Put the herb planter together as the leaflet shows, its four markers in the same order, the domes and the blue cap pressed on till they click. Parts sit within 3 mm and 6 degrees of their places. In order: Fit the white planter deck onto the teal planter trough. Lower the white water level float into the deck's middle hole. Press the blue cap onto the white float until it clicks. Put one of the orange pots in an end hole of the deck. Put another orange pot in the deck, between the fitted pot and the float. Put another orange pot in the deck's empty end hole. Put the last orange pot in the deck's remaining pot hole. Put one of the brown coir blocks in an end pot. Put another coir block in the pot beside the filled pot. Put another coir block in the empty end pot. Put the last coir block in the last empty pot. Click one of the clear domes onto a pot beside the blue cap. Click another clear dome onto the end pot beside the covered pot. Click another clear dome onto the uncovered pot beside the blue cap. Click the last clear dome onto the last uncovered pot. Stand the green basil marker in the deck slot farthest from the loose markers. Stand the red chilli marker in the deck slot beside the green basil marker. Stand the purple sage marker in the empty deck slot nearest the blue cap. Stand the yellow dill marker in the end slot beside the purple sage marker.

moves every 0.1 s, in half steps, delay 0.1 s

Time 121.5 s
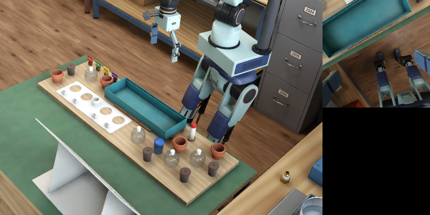C539 R524739630500600499447501585138e584637687

hold
B505501500
B518502500
B534503500
B545504501
B547505501
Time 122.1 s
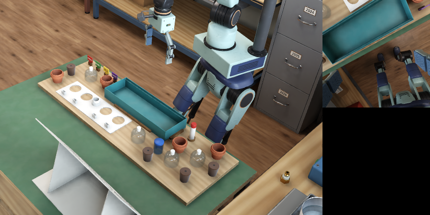C539 R514739622500600499447501585138e574637679

B539505500
B524503500
hold
hold
hold
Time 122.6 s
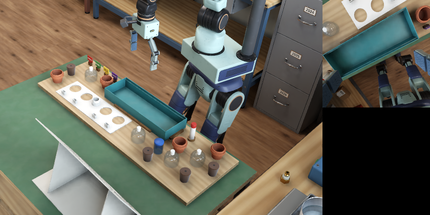C539 R505739614500600500447501585138e565637671

hold
hold
hold
R487510501500502500500
R470524501500508500481
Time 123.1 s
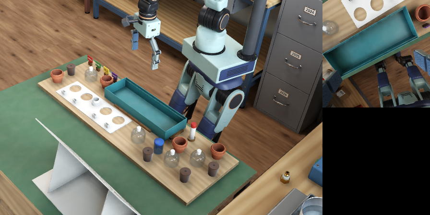C539 R505740615500600499447501585138e565637671

R451540501500524500500
R440550501500540500460
R434554501500554500460
R431556500500560500460
R432556502499562503500
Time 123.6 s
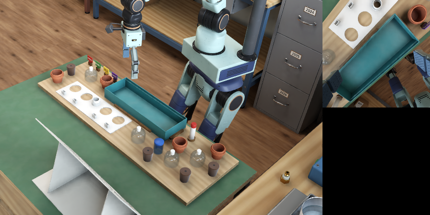C539 R488753615501600500484500599129e552643659

R434558501499564503460
R434558501499564503460
R434558501499562503460
R435558500501562502470
R438560501501560502500
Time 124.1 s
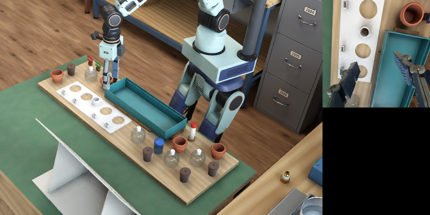C539 R470769615501600500543500590059e538654647

R444560499499550503500
R452554500498538501500
R466544501498522501500
R481532501499508503500
R494516500
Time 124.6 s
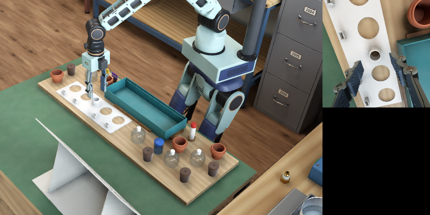C539 R459783615501600500569500573058e528665640

hold
hold
hold
hold
R500518500500500500497
R499536503500500500494
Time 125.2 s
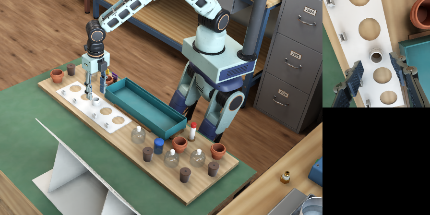C539 R459784615500600499568500573057e528665640

R499542503
R501534502
R500526500500500500497
R500520500
hold
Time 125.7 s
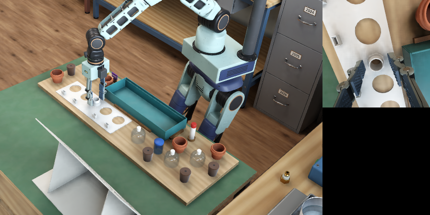C539 R459793616501600500569500573049e525670638

R500502500
R500500500498500501472
hold
hold
hold
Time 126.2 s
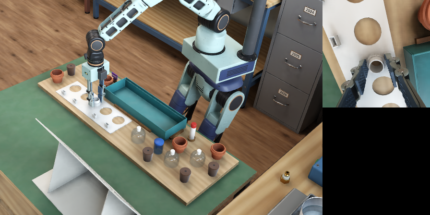C539 R459794616500600499569501573036e525669639

hold
hold
R500482500
R500460500
R500436500
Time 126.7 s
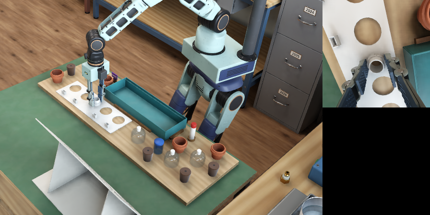C539 R459792616500600499569501573036e526667639

R502420499
R504424499
R508440499502494499500
R520460496502482499500
R529474492500466500500
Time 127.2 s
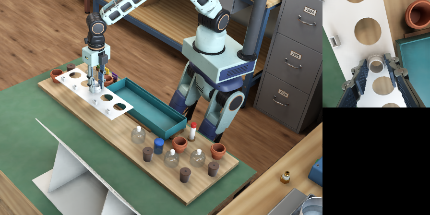C539 R460774615500600499566500575036e533659643

R534488493500452500500
R532492494500444500500
R530494494499440498500
R530494494499436498500
R530496494500436500500
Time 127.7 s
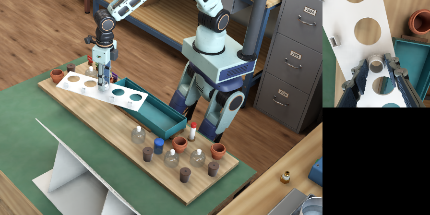C539 R469770614500600499522501598036e537654648

R529496492500436500500
R527496493500438500500
R530498494500438500500
R530498494500438500500
R530498494499438498500
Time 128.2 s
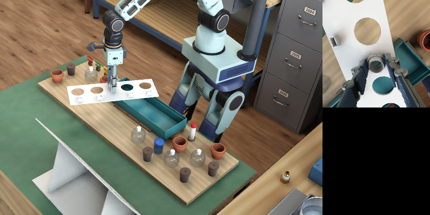C539 R477770612500600499461501592036e539650653

R527498493499438498500
R528498495500438500500
R530500494500438500500
R530500494500438500500
R527500493502438499500
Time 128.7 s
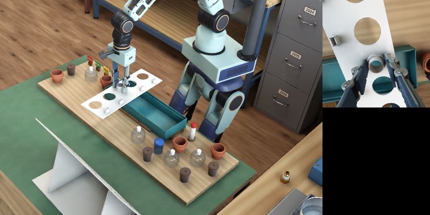C539 R485770610500600499415500553036e541648657

R527500493501438497500
R530502494499436498500
R530502494500436500500
R530502494500438500500
R529504492500436500500
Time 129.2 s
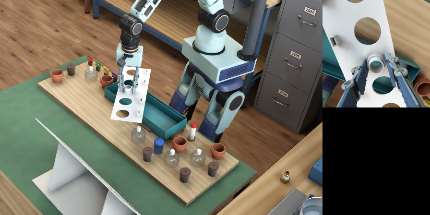C539 R493770608500600500400500496036e542646659

R527504493499436498500
R528504495499438498500
R530506494500442500500
R532510494500450500500
R531518492500460500500
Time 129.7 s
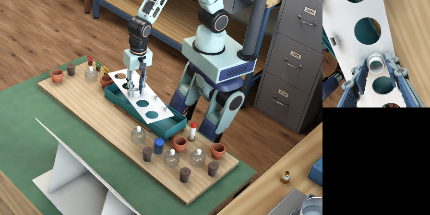C539 R501772607500600500419500441036e543645661

R528526495502474499500
R517530495
R506530498499496498500
R498518501
R499504503
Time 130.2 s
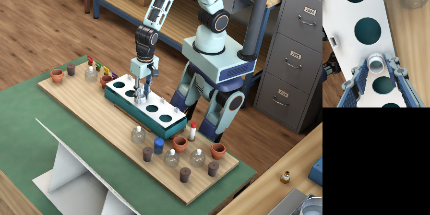C539 R506779606501600500430500428036e540647659

hold
hold
R499502498498500505500
R501506497492500507500
R504508499
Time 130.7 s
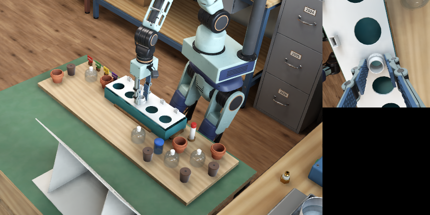C539 R506780605498600498430497428036e542647659

R502506499
R501506502
R503504503
R503506503502500499500
R500508500504500499500
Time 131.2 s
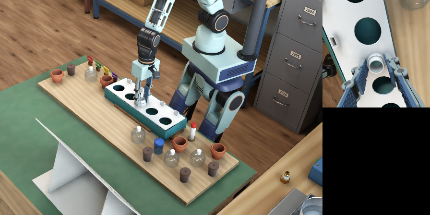C539 R507781606497600496430495428036e541647659

R497512497505500496500
R497512497504500494500e489512483
R497506499503500497500e496506489
R500502500
hold
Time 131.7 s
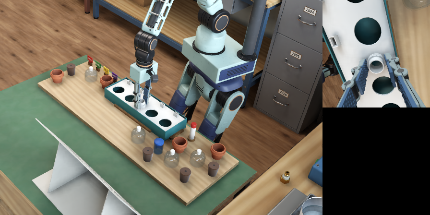C539 R506784605500600500430500428036e539649656

hold
R500500500
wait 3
R500500500500500500510
R500500500500500500508
hold
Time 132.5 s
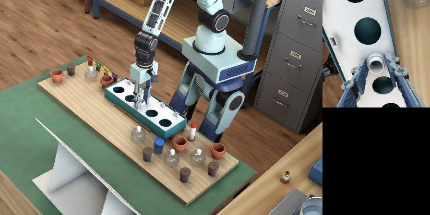C539 R506784605500600500430500428044e539649656

hold
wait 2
R500484500
R502466499
R510456494
R524456486
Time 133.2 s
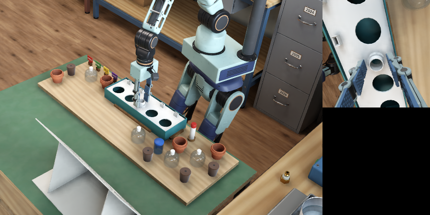C539 R507779605500600500430500428044e542647658

R547464468
R571468452
R583476445
R586480441
R591484442500500500500
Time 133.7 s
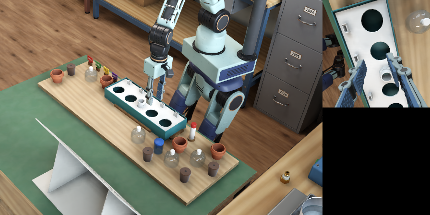C539 R524770594500600500430500428044e552644657

R592488439
R590492440
R586498441
R580502446497500499500
R570508454
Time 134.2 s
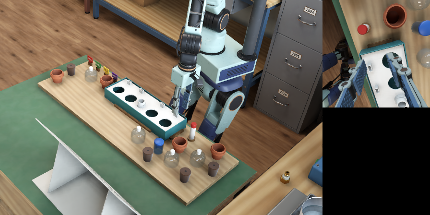C539 R548768578500600500430500428044e557646648

R547514468
R526516483
R510510494
R504504499
hold
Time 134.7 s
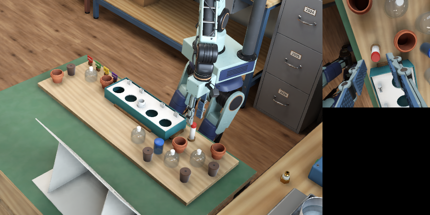C539 R558771572500600499430500428044e559648644

R500500500500500500500
hold
R500502500500500500494
R502518499
R502534499499500498490
R501534497
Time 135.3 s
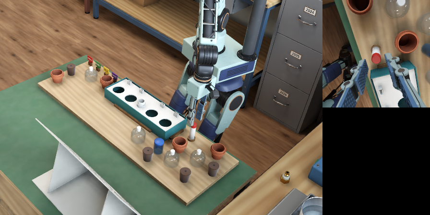C539 R558773572500600499430500428036e558648643

R501526497500500500500
R503514501
hold
hold
R498500501500500500467
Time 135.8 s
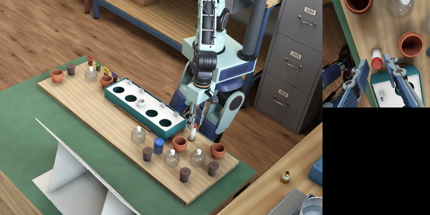C539 R558778572501600499430500428033e557650640

hold
R500500500
hold
hold
hold
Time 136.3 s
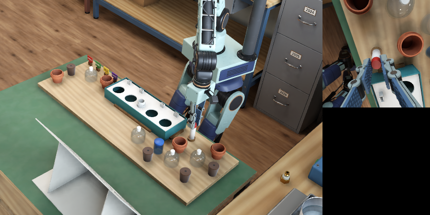C539 R558778572501600500430500428019e557650640

hold
hold
R500482500
R496464501
R483446511
R466438522
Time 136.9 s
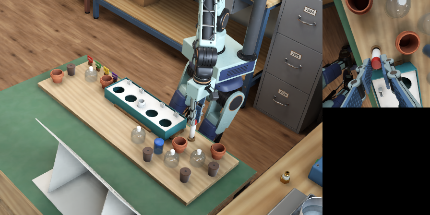C539 R557771573500600499430500428019e558647644

R444442538
R427452549
R418462554
R415470558
R415480558
